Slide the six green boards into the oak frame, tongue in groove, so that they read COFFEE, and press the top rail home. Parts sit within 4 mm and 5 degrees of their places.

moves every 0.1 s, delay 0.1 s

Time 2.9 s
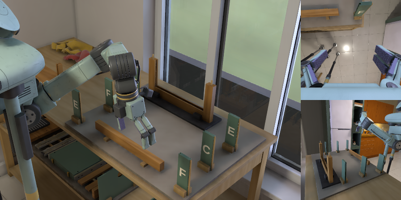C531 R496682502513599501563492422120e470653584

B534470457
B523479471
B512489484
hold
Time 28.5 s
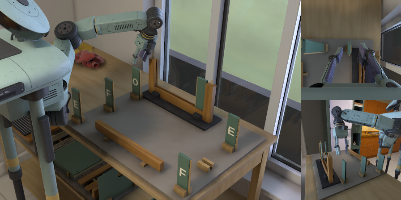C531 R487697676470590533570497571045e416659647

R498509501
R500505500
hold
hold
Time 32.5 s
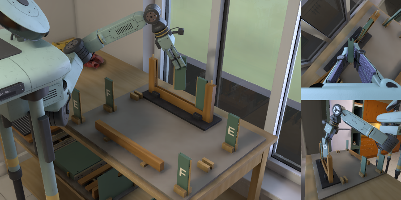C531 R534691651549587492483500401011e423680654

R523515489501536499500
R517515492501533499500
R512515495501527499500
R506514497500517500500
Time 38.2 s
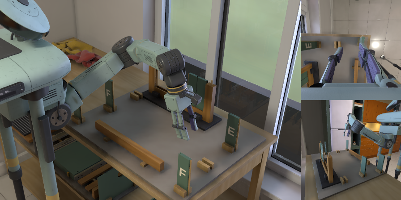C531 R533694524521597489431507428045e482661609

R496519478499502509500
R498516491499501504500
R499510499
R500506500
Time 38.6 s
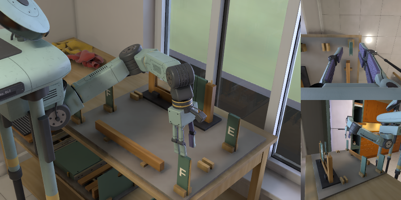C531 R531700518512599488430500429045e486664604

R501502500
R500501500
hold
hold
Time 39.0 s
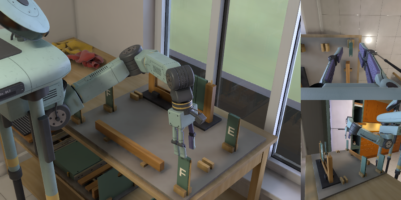C531 R531701518512598488430500429045e486665604

R500515500
R500530500500500500460
R500536500500500500460
R500530500500500500460
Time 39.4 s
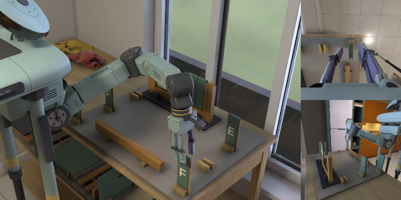C531 R532709518512598488430500429043e487667605

R500517500500500500461
hold
R500500500
hold
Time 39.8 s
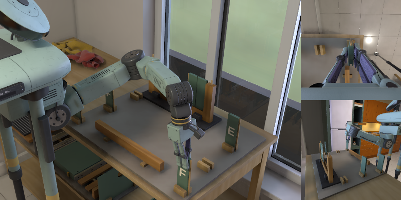C531 R531715518512598488430500429012e487671607

hold
hold
hold
R500486501
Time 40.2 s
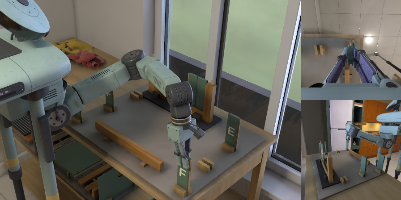C531 R531715518512598488430500429011e487671607

R499471504500498500500
R496462518500485500500
R493465534501471500500
R491470547500464500500e475482526
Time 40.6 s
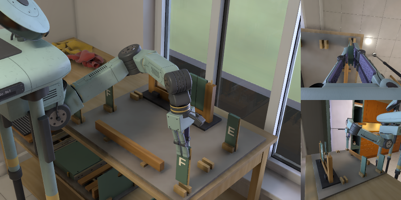C531 R530702525515598491445500416011e482663610

R490475554500462501500e476495531
R490482561500461501500e472497533
R489486564501461501500e465491533
R489489567501462501500
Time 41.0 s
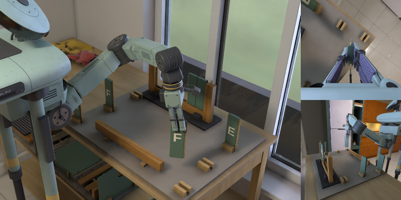C531 R525694549517598499497500400011e470660623

R489492568500463501500
R490495569500464501500
R489497569500465501500
R489498568501467501500
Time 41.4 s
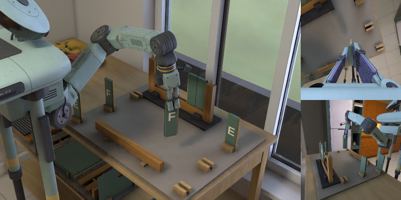C531 R521691573515599506541499409011e456657633

R490499568501467501500e463500519
R492500568500467501500
R494501568500466501500
R497502568500464501500
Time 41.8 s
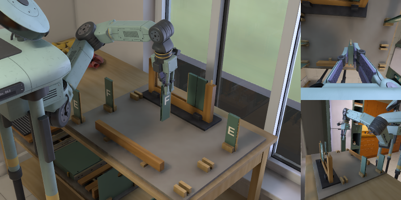C531 R517691601510599512578499438011e440657641

R500501566500463500500
R504502563501462500500
R509502559501462500500
R515502554500462500500
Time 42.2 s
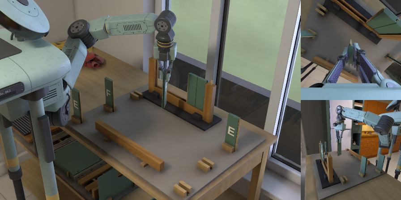C531 R517692631501599514600500494011e432655642

R520503547500462500500
R526503541501461500500
R531504536501462500500
R534506528501465499500
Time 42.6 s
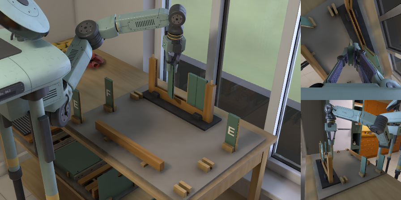C531 R527693649492599511588501547011e444655638

R532509520501471499500
R523512511501481499500
R511515504501492499500
R504513500
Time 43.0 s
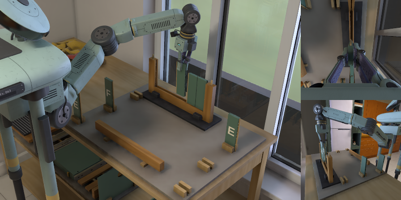C531 R536697655490599509571500570011e455659635

R501508499
R501503499500500500500
hold
hold
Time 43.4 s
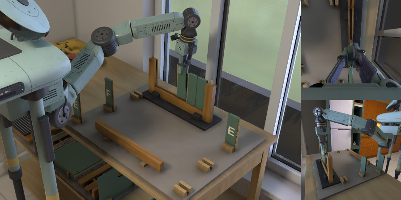C531 R536699655490599510571500571011e455660635

hold
R501502499
R501504498
R501506499
R500506500
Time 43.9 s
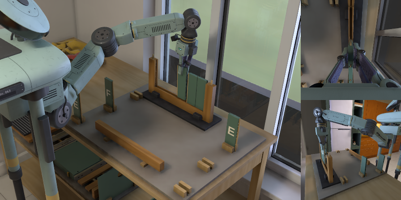C531 R536701655490599510571500571011e455660635

R500506499500500501500
R501506498
R502506497
R503504497
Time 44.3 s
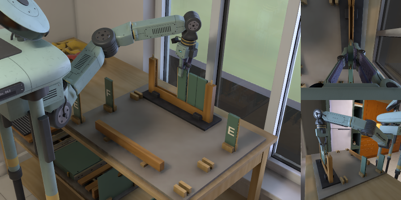C531 R536703654489599510571501571011e455661636

R504501496
R504500496500500501500
R504501496501500502500
R504501496501500502500
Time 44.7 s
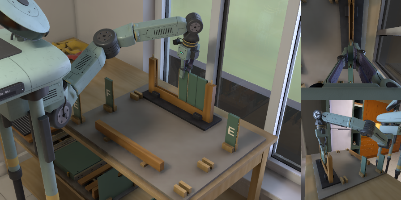C531 R538704653488599510571501571011e457662635

R503501496501500501500
hold
hold
hold
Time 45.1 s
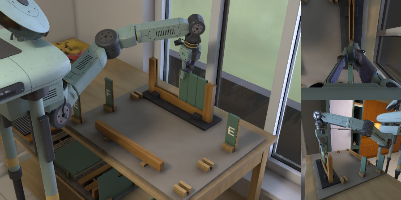C531 R539704652487598512571501571011e459662634

R501500499500500500514
hold
hold
hold
hold
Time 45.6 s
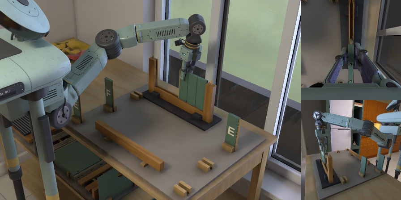C531 R539704652487598512571501571025e459662634

hold
R500497500
R499485500
R497471501501500497520
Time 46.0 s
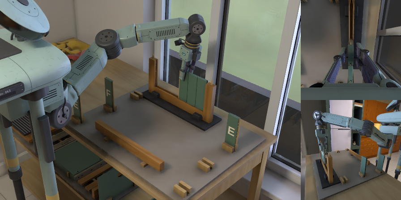C531 R539704652487598512571501571025e459662634

R488463502505500488500e464480511
R477462504509500479500e434481526
R465469506512501474500e416497536
R459474505513502472500e413519538
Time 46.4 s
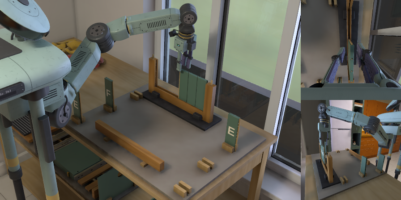C531 R534691653502598519570485570037e446655637

R452481506513502474500e415531532
R442487509512502479500e414529520
R434496509509501488500e419523509
R432506508505500500500
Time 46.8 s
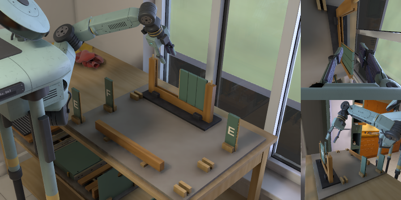C531 R511682655538584538559446560045e402666649

R432513504501498511500e448499490
R431517500497495519500e461489486
R431518494493494525500e475484486
R431519489490494531500e486482488
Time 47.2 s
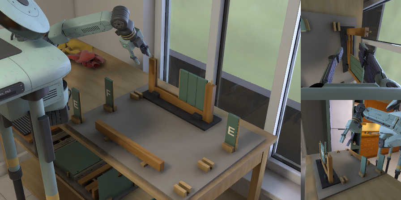C531 R483687656523589540564455563045e385664645

R437519486489495532500e494480488
R446520485490496531500e496473484
R460521488492497524500e498478487
R478520493495499514500
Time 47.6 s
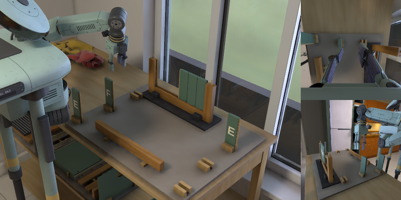C531 R459695650483595527571493570045e382655639

R493515498
R499510500
R500505499
hold
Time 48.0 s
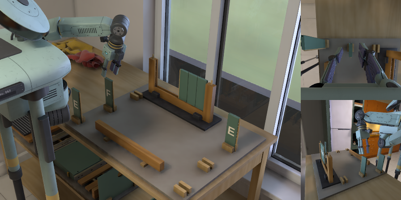C531 R456700649476594524571500571045e381656639

R500501500
hold
hold
R500509500
R500520500
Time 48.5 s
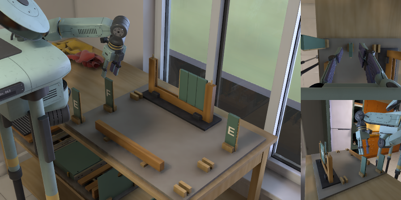C531 R456701649476594524571500571045e381656640

R500531500
R500535500500500501460
R501531500500500500460
R501522500500500500460
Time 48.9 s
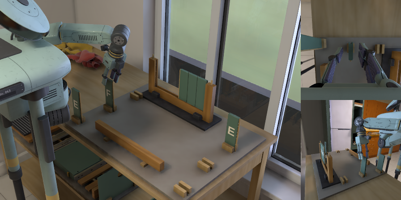C531 R456714649475594524570500571043e381661642

R500511500500500500461
hold
hold
hold
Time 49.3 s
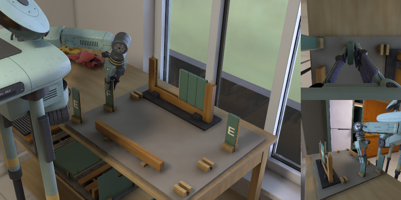C531 R456718649475594524571500571014e382662643

hold
hold
R500487500
R501473500500502500500e500493497
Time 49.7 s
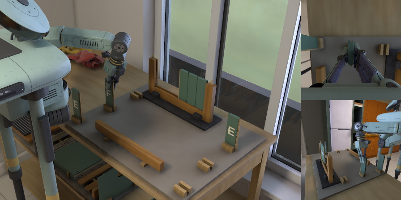C531 R456718649475594524571500571011e381661642

R505466503500514500500
R511467507500527500500
R514472509500535500500
R517476509501537500500
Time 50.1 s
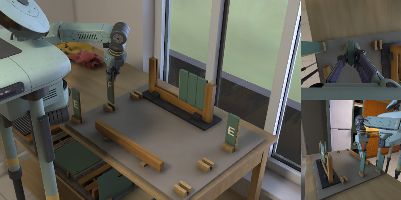C531 R459704651482594529586500551011e381661642

R519478510501538500500
R521481510501537500500e500505502
R523483510501537500500e499501500
R526485510501537500500e501503502
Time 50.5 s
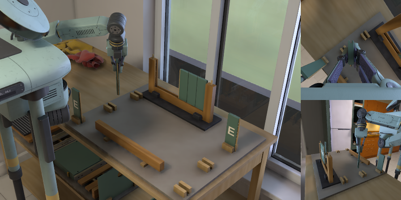C531 R466697654497594534600500507011e381663643

R529487510501537500500e508511508
R531489511501538500500
R534492512501538499500
R537494512500539499500
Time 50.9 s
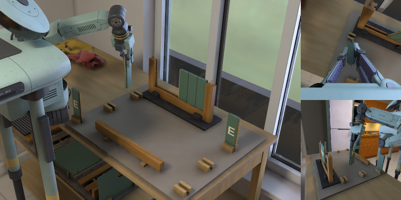C531 R477691659515594532590501456011e384666645

R539498512500537499500
R541500511501538499500
R539503509501537499500
R537504506501537499500
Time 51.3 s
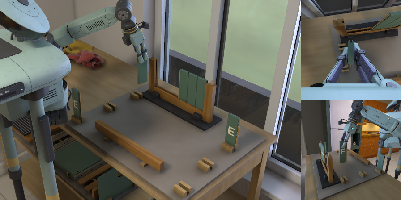C531 R495690665532593517548500412011e397675652

R535506504501537499500
R534507502501538499500
R533509500500538499500
R532510498500538499500
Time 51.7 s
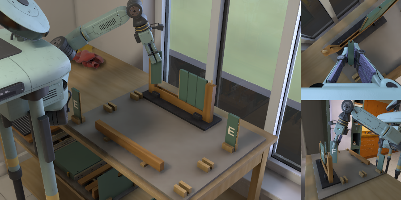C531 R510692666537593499497500400011e412680654

R531511497501537499500
R529511496501536499500
R525511495500533499500e537499494
R520511496500528499500e529495493
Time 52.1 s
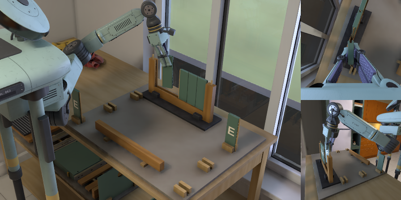C531 R522697665532593480448500415011e428682653

R513511497501519499500
R506511498501509500500
R502510500500503500500
R501506501
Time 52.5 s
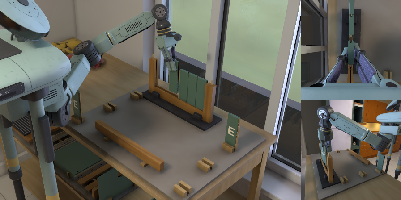C531 R527701664527593474430500429011e433682652

R500502500
hold
hold
hold
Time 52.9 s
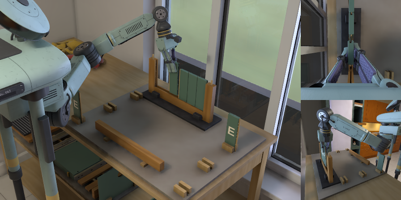C531 R527702664527592473429500429011e433683652

R500500500
R500502500
R500505500
R500506500
R500506500
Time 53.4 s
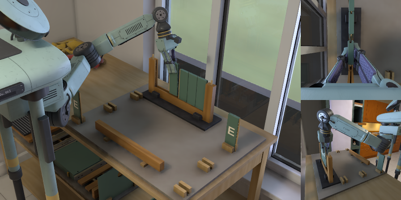C531 R527704664527592473429500429011e433684652

R500506499
R501506498
R501505498500500501500
R502503497
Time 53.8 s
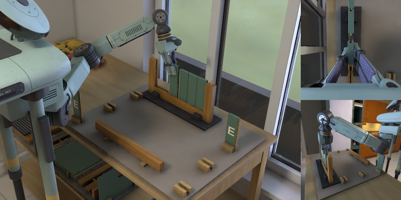C531 R527706664527593473429500429011e432685653

R503502496
R504501495500500501500
R504501495501500502500
R504501496
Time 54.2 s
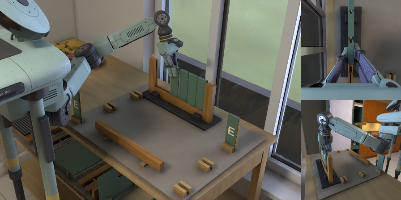C531 R529707662525593474429500429011e434685652

R503501497501500501500
R501501499500500501500
R500500499
hold
